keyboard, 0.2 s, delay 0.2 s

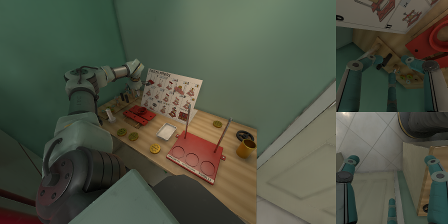R 468 403 -13, 0 100 0, -42 0 91, 142, tips 0 -82 147, 71 41 147, -71 41 147. L -249 415 726, -29 88 38, 56 48 -68, 45, tips 0 31 147, 26 -15 146, -26 -15 146. Base. Head 44 39. Camera 550, 0 64 77, 100 0 0

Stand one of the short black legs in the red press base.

L> a9 f14 w8
